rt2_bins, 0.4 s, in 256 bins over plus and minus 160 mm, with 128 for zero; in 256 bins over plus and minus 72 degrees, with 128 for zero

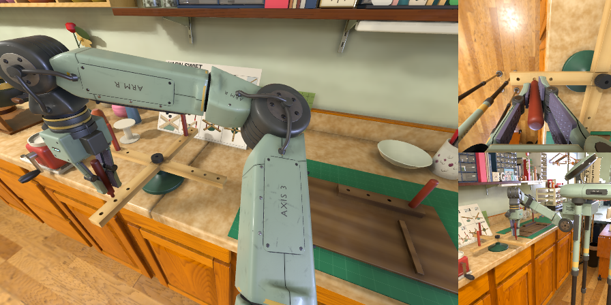R 409 401 134, 0 0 -100, 100 1 0, 14. Base. Camera 236 33 446, 74 30 -61, 38 -93 0

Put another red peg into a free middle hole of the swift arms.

0 128 128 121 128 128 128 237 128 128 128
